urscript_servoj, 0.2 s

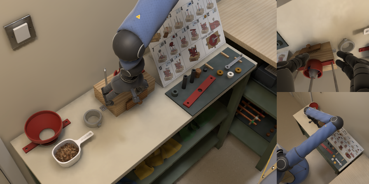R joints 106 21 -121 116 -72 -13 129, 707 -103 127, 27 -18 -94, 59 80 1, 85, tips 0 -54 177, 15 53 178, -15 53 178. Torso joints 703. Base. Camera 243 515 1095, 34 -53 -78, -84 -55 0
servoj([1.8498, 0.3695, -2.1192, 2.0319, -1.2622, -0.2303, 2.2579])
rq_move(113)
set_thumb([0.000, -0.054, 0.177])
set_index([0.015, 0.053, 0.178])
set_middle([-0.015, 0.053, 0.178])
set_torso([0.703])
set_base([0.000, 0.000, 0.0000])

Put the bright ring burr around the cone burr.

servoj([1.7849, 0.3419, -2.0632, 1.9042, -1.2375, -0.0753, 2.3827])
set_base([0.000, 0.000, 0.0007])
